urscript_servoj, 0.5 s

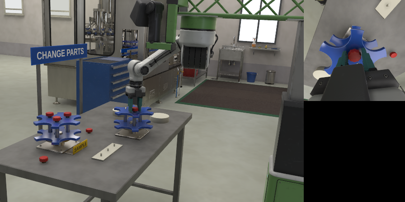R joints 80 105 -121 129 81 -57 -90, 681 -222 158, 0 0 -100, 68 73 0, 41. Torso joints 542. Base. Camera 60 1253 604, 33 -91 -24, -94 -35 5
servoj([1.4030, 1.8245, -2.1152, 2.2600, 1.4212, -0.9950, -1.5627])
rq_move(145)
set_torso([0.542])
set_base([0.000, 0.000, 0.0000])

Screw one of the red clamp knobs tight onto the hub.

servoj([1.3771, 1.8652, -2.1527, 2.2599, 1.4322, -0.9421, -2.3015])
set_base([0.000, 0.000, -0.0001])
